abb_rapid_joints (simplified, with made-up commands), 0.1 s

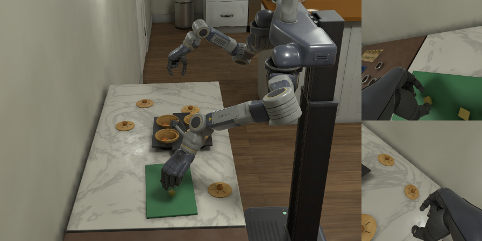R joints 72 58 -63 114 51 -90 21, 463 -314 153, 0 0 -100, 100 0 0, 21, tips 15 21 125, 16 72 125, 6 43 74, -10 40 66, -21 39 60. L joints 75 97 -116 104 47 -52 101, 480 411 56, 10 -10 -99, -69 -72 0, 14, tips 15 -27 124, 15 -68 126, 7 -43 74, -10 -40 66, -21 -39 60. Torso joints 589. Base. Camera 408 1669 1021, 2 -87 -49, -100 -1 -3
T_ROB_R: MoveAbsJ [72.4,58.0,-62.9,114.2,50.9,-90.5,21.2], v10, fine, tool0;
T_ROB_R: g_MoveTo 21.3;
T_ROB_R: Set_thumb [15.2,21.4,124.8];
T_ROB_R: Set_index [15.5,72.1,125.0];
T_ROB_R: Set_middle [6.3,43.4,74.3];
T_ROB_R: Set_ring [-9.8,40.4,66.0];
T_ROB_R: Set_little [-20.9,39.3,59.7];
T_ROB_L: MoveAbsJ [74.9,97.3,-116.2,104.5,47.3,-52.5,100.8], v10, fine, tool0;
T_ROB_L: g_MoveTo 14.1;
T_ROB_L: Set_thumb [14.8,-26.5,124.4];
T_ROB_L: Set_index [15.4,-68.0,126.0];
T_ROB_L: Set_middle [6.6,-43.3,74.1];
T_ROB_L: Set_ring [-9.6,-39.9,66.0];
T_ROB_L: Set_little [-21.3,-38.6,59.7];
Set_torso [589.2];
Set_base [0.0,0.0,0.0];

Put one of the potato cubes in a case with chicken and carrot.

T_ROB_R: g_MoveTo 20.9;
T_ROB_R: Set_thumb [15.4,21.4,124.9];
T_ROB_R: Set_index [15.4,72.3,125.0];
T_ROB_R: Set_middle [6.2,43.5,74.7];
T_ROB_R: Set_little [-21.2,39.5,59.6];
T_ROB_L: MoveAbsJ [75.2,96.0,-116.9,103.6,45.8,-51.9,100.8], v80, fine, tool0;
T_ROB_L: g_MoveTo 14.4;
T_ROB_L: Set_thumb [14.9,-26.6,124.4];
T_ROB_L: Set_index [15.3,-67.8,126.0];
T_ROB_L: Set_middle [6.5,-43.6,73.7];
T_ROB_L: Set_ring [-9.7,-40.3,65.3];
T_ROB_L: Set_little [-21.2,-38.6,59.8];
Set_base [0.0,-0.1,0.0];
